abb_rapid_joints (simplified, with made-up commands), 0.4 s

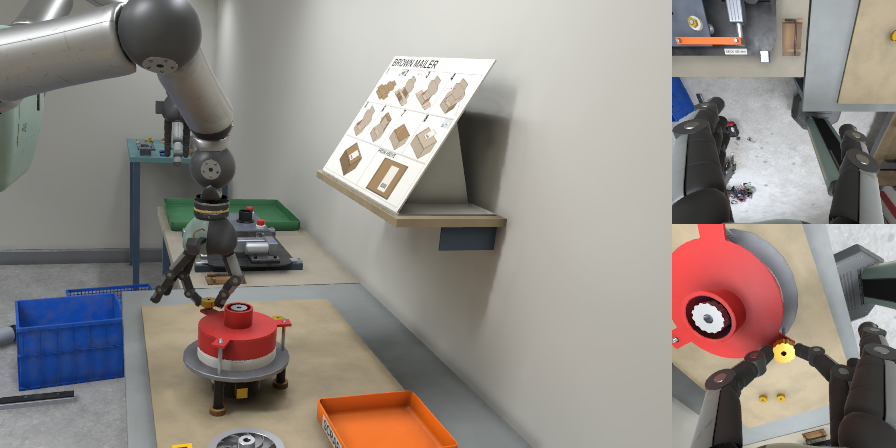R joints 111 34 -124 119 -63 4 9, 449 -171 157, 0 0 -100, -95 31 0, 20, tips 0 -20 145, 23 87 141, 0 18 146, -23 83 142. L joints -8 132 7 126 -60 30 -129, 398 392 323, 0 0 -100, 0 -100 0, 126, tips 0 76 145, 23 -74 147, 0 -74 147, -23 -74 147. Torso joints 838. Base. Camera 372 -1280 572, 25 94 -23, 97 -24 8
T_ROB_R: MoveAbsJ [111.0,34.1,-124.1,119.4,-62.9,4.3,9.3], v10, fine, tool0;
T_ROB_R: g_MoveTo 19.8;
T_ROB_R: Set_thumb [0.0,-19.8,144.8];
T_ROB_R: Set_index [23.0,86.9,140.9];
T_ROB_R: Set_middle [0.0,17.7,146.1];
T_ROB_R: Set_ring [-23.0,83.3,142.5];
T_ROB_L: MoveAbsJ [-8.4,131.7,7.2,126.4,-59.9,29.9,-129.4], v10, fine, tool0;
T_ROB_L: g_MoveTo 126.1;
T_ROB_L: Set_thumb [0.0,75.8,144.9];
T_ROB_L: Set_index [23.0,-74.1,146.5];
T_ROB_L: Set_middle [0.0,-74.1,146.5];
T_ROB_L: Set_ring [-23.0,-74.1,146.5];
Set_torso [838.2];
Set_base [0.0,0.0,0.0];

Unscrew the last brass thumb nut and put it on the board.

T_ROB_R: MoveAbsJ [113.6,32.9,-127.2,119.9,-60.1,5.1,-45.2], v40, fine, tool0;
T_ROB_R: g_MoveTo 5.0;
T_ROB_R: Set_thumb [0.0,-4.2,138.6];
T_ROB_R: Set_index [23.0,81.1,144.3];
T_ROB_R: Set_middle [0.0,-5.0,136.6];
T_ROB_R: Set_ring [-23.0,77.8,145.0];
T_ROB_L: MoveAbsJ [-8.3,131.8,7.2,126.4,-60.0,30.0,-129.4], v10, fine, tool0;
Set_torso [837.4];
Set_base [0.0,0.1,0.0];
